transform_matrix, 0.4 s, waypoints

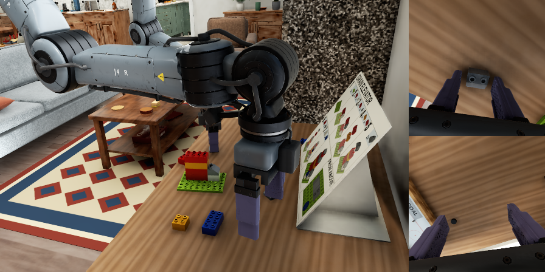R 601 -240 958, 0 0 -100, 0 100 0, 94. L 240 251 773, 0 0 -100, 55 -84 0, 48. Base. Camera 743 -628 1266, -48 78 -41, 86 50 -5
right matrix: -1.000 0.000 0.000 0.601 0.000 1.000 -0.001 -0.240 0.000 -0.001 -1.000 0.958; gripper: 0.094
left matrix: 0.838 0.546 -0.004 0.240 0.546 -0.838 0.000 0.251 -0.003 -0.002 -1.000 0.773; gripper: 0.048
base: 0.000 0.000 0.000

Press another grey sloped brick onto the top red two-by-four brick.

right matrix: -1.000 0.000 0.000 0.601 0.000 1.000 0.000 -0.239 0.000 0.000 -1.000 0.958
left matrix: 0.838 0.546 -0.003 0.240 0.546 -0.838 -0.001 0.251 -0.003 0.000 -1.000 0.767; gripper: 0.008
